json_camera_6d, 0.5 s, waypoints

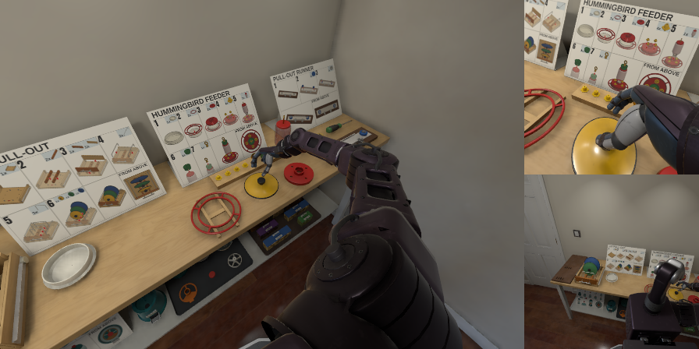R -12 -20 779, -40 82 41, -59 -58 56, 45, tips 12 11 104, 20 68 105, 5 69 105, -9 34 55, -18 33 50. Base. Head -46 46. Camera 638, 0 -70 -72
{"arm": {"position": [-0.012, -0.020, 0.779], "rotation": [-0.697, 0.017, -0.717, -0.593, -0.576, 0.562], "gripper": 0.045, "thumb": [0.012, 0.011, 0.104], "index": [0.020, 0.068, 0.105], "middle": [0.005, 0.069, 0.105], "ring": [-0.009, 0.034, 0.055], "little": [-0.018, 0.033, 0.050]}, "base": [0.000, 0.000, 0.000], "head": [-0.799, 0.799]}

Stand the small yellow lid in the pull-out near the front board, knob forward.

{"arm": {"position": [-0.001, 0.021, 0.826], "rotation": [-0.705, 0.023, -0.708, -0.586, -0.581, 0.565], "gripper": 0.046, "thumb": [0.012, 0.010, 0.104], "index": [0.020, 0.068, 0.105], "middle": [0.005, 0.069, 0.105], "ring": [-0.009, 0.034, 0.055], "little": [-0.018, 0.033, 0.049]}, "base": [0.000, 0.000, 0.000], "head": [-0.798, 0.800]}
